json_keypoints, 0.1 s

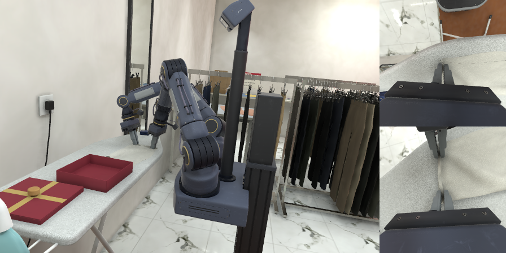R 472 -196 895, -37 7 -93, 17 99 0, 7. L 367 -179 894, 21 -4 -98, 17 98 0, 5. Base. Camera -75 1133 1339, 19 -96 -23, -97 -21 9
{"right": {"points": [516.5, -204.2, 1006.6, 469.5, -209.6, 895.4, 474.2, -183.0, 895.5]}, "left": {"points": [341.9, -174.4, 1011.7, 369.3, -166.6, 894.5, 365.0, -190.8, 894.5]}, "base": [0.0, 0.0, 0.000]}

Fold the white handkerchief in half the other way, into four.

{"right": {"points": [517.0, -200.8, 1005.6, 470.1, -206.0, 894.5, 474.7, -179.4, 894.5]}, "left": {"points": [343.1, -170.8, 1010.1, 370.4, -161.6, 892.8, 365.8, -187.7, 892.7]}, "base": [-0.1, 0.1, 0.000]}
